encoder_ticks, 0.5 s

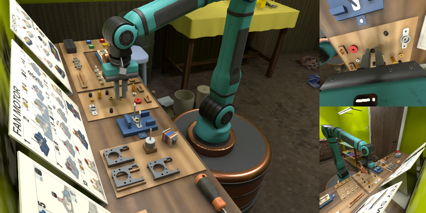R joints 0 -5 112 0 73 100, 594 3 41, 0 0 -100, 99 -16 0, 14. Camera 964 728 565, -49 -66 -57, -82 56 7
2044,1991,3319,2048,2881,3180,14

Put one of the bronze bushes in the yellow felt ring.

1954,1992,3242,2051,2956,3184,9
